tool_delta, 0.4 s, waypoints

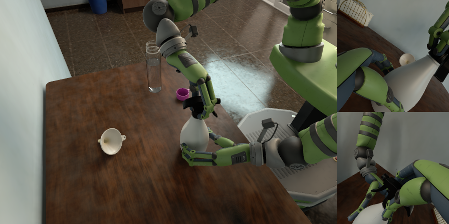R 77 418 397, 15 96 -25, 50 -29 -82, 31, tips 15 19 147, 23 65 144, 6 65 145. L 89 536 385, -61 37 70, 76 1 65, 85, tips 15 9 145, 23 -91 144, 6 -91 144. Camera 1345, 0 73 68, 100 0 0

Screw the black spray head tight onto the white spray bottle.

R499499501500498505485t500510501i499494497m500497497 L499500500500500500485t502483504i499512500m500510499
